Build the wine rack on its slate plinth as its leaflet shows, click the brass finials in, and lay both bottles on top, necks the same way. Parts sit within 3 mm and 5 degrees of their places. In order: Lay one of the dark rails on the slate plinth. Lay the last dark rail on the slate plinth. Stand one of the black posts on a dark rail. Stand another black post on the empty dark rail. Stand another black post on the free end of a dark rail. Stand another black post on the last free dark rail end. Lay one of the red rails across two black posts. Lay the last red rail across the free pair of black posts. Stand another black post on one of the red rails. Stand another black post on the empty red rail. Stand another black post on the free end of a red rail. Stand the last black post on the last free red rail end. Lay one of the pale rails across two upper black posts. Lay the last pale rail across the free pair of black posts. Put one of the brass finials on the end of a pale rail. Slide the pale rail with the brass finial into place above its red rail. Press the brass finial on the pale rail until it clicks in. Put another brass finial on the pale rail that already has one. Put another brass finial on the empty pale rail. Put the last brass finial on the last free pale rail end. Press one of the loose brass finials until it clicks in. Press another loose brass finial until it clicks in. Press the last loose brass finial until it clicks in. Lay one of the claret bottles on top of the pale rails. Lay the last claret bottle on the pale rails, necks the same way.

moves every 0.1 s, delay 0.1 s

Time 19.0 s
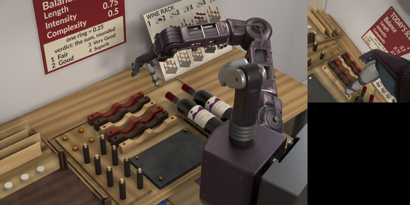C538 R492730579500600500421500562080t513490603i518589604m503590605r489590602l476588586e578688575

hold
hold
hold
hold
hold
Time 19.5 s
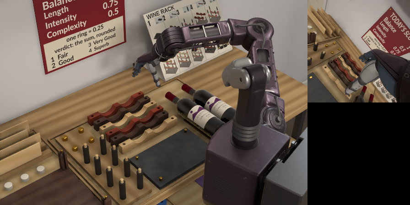C538 R492730578500600500421500562080t513490603i518589604m503590605r489590602l476588586e577687575

hold
Rr500496501
Ri501500500m501500500r500476499l501487505
Ri502500500r501449481l504461502
Rm502500500r502449459l506446482
Rr503469456l505459462
